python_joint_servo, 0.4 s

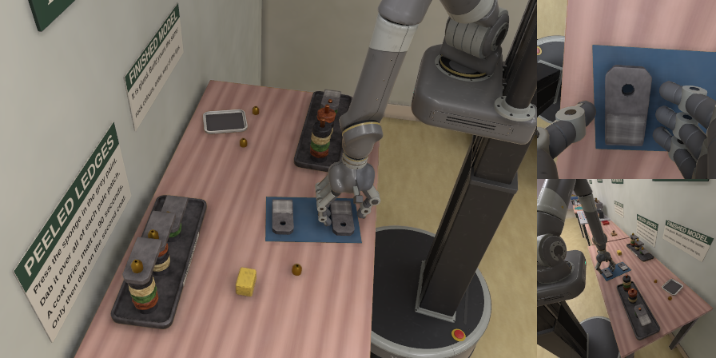R joints -63 43 -6 130 23 8 13, 267 321 44, 1 0 -100, 95 32 1, 69, tips 0 -48 176, 30 45 178, 0 45 178, -30 45 178. Torso joints 912. Base. Camera 183 1253 1027, 22 -69 -69, -95 -32 2
arm.servo_j([-1.098, 0.744, -0.096, 2.276, 0.406, 0.146, 0.228])
arm.gripper.move(0.069)
arm.move_thumb(0.000, -0.048, 0.176)
arm.move_index(0.030, 0.045, 0.178)
arm.move_middle(0.000, 0.045, 0.178)
arm.move_ring(-0.030, 0.045, 0.178)
torso.move(0.912)
base.move(0.000, 0.000, 0.000)

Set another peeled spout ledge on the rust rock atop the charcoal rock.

arm.servo_j([-1.069, 0.791, -0.068, 2.260, 0.419, 0.103, 0.229])
arm.move_index(0.030, 0.046, 0.178)
arm.move_ring(-0.030, 0.046, 0.178)
